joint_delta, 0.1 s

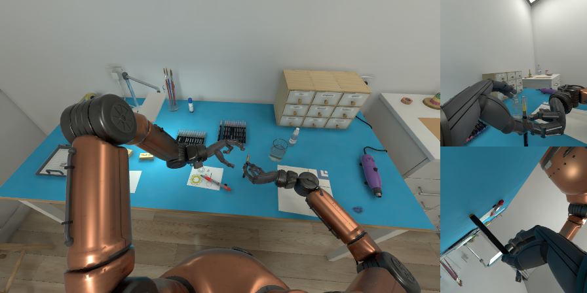R joints 74 105 76 103 143 -45 3, 484 -68 850, 75 66 0, -66 75 -1, 6, tips 13 28 105, 20 47 105, 5 47 105, -8 36 46. L joints 3 52 -4 109 -84 -63 61, 478 -23 913, -17 -84 -52, -77 44 -46, 59, tips 12 -4 104, 20 -75 105, 5 -75 105, -8 -34 55. Torso joints 73. Camera 58 6 1459, 65 5 -76, 8 -100 0

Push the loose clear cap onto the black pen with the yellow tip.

R500500500499500500500494t502511497i498496498m501496498r500500500 L459464488518501555403501t500501500i500499500m500499500r500500500
